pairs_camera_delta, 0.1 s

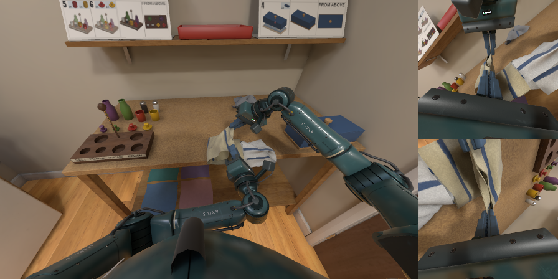R 101 -56 580, -54 31 78, -82 -37 -43, 2. L 88 35 505, -13 -66 74, 59 55 59, 2. Base. Head -6 41. Camera 477, 0 -75 -66

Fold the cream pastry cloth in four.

R: position x=+11 y=+9 z=+9 rotation rx=+0.0 ry=-2.3 rz=+2.6 grip=-1 | L: position x=+9 y=+10 z=+9 rotation rx=-1.2 ry=-5.1 rz=+5.8 grip=-2 | base forward=+0 left=+0 turn_left=+0.0 | head pan=+0.2 tilt=+0.0
